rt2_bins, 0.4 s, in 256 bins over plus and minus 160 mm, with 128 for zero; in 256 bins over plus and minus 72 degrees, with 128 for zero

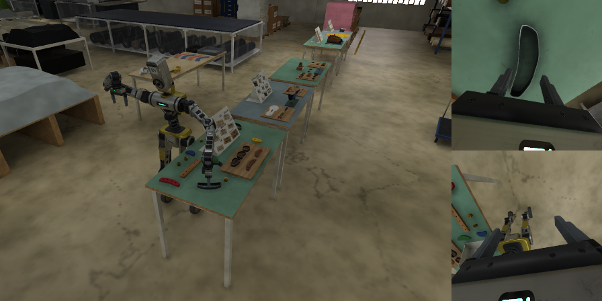R 347 -206 451, 0 0 -100, 0 -100 0, 110. L 438 605 57, 0 1 -100, 88 47 0, 59. Base. Camera 1768 1380 1313, -75 -37 -54, -44 90 1

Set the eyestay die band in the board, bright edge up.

0 128 128 128 128 128 128 0 127 129 100 128 128 128 119 128 128 128
